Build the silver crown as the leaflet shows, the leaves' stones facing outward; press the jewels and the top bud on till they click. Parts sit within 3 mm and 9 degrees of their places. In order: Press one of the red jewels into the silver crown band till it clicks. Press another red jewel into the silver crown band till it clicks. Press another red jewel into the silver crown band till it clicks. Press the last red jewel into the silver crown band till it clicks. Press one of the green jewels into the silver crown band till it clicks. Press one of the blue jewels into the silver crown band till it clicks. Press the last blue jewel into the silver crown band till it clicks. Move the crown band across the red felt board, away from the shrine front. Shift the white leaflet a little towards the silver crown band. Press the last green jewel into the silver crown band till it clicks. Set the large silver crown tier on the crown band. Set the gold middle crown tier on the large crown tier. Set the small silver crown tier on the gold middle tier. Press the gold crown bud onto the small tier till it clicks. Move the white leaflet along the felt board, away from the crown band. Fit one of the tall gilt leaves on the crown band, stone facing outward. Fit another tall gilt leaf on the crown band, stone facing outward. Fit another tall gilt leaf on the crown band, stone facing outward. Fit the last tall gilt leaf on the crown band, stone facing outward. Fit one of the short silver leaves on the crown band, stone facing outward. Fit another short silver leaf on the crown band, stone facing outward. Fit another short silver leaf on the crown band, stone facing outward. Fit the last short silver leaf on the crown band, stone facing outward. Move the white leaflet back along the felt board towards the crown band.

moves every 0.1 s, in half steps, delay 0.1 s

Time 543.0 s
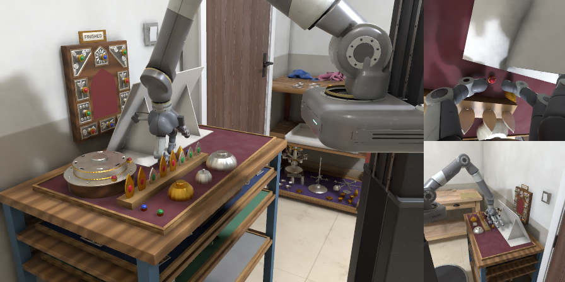C519 R463614533504598520522480595026t500474658i530625657m500523660r470625657e505466484

R500510500
R500506500500500500500
hold
hold
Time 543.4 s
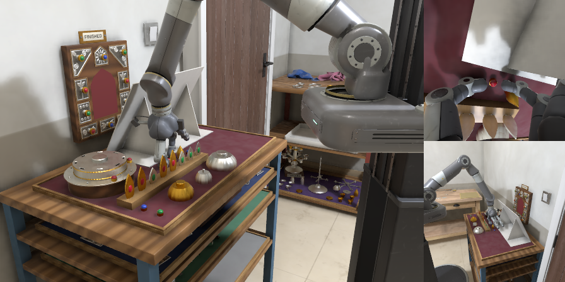C519 R463617533505598521522479595026t500474658i530625657m500523660r470625657e503467484

R500502500t500505500m500495500
hold
Rm500495500
Rt500504500m500495500
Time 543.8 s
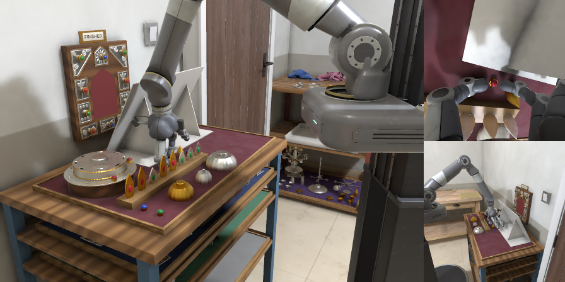C519 R463617533505598520522479595020t500477658i530625657m500520660r470625657e504467485

Rm500495500
Rt500503500m500495500
Rt500504500m500495500
Rt500504500m500495500
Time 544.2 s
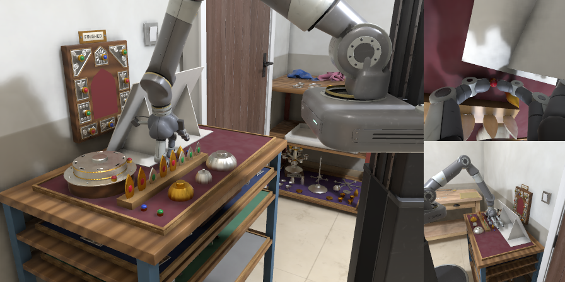C519 R463617533505598520522479595011t500480658i530625657m500514660r470625657e503467485

Rt500500499i500499500m500498499
Rt500502498i500496503m500495497r500496503
Ri500493506r500494505
Rt500504498i500495504m500495497r500493506
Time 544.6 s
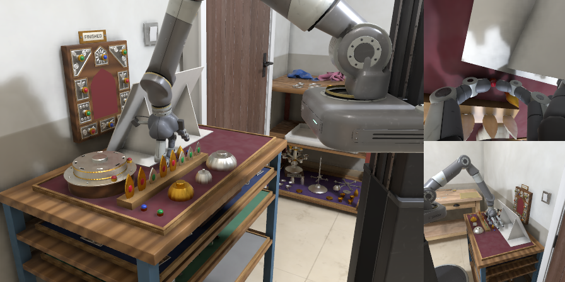C519 R463617533505598520522479595009t500481658i530622659m500513660r470622659e503467484

Ri500494505m500494497r500492506
Rt500504498i500492506m500493497r500492506
Rt500505498i500492506m500492496r500492506
R500490500i500492505r500492505
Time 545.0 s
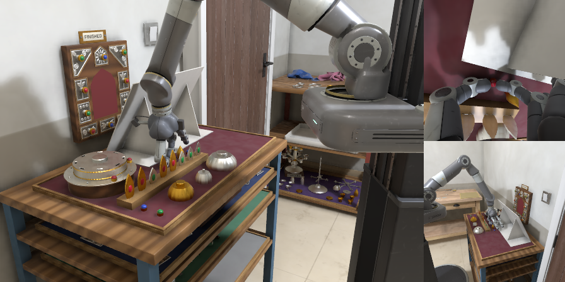C519 R463617533505598520522479595009t500481658i530614665m500513660r470613666e503467484

R500472500t500506498i500492505m500491496r500492505
R504446494500496500500t500506497i500492505m500490495r500493504
R508420480498488501500i500492505r500492504
R512406461497476499500t500506497i500492504r500493504
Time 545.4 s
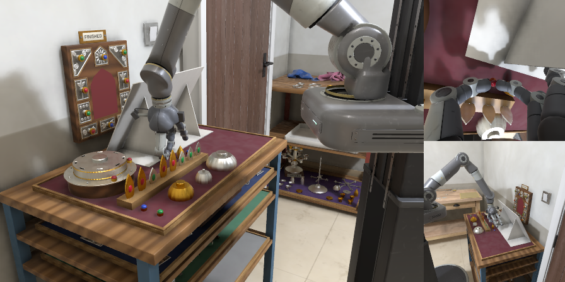C519 R464608532504598520519479596008t500481658i530604672m500513660r470604672e507463483

R518406445497464499500i500494503r500493503
R516412431496454500500
R507418421495446498500i500496502r500496502
R483438417494442496500
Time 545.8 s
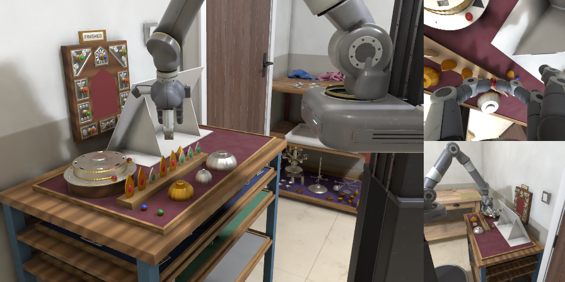C519 R467587518497598518489482598008t500481658i530597675m500513660r470596675e523446478

R450464418494440496500e520488504
R421490422493446495500
R406506434493454495500
R398518449494472496500
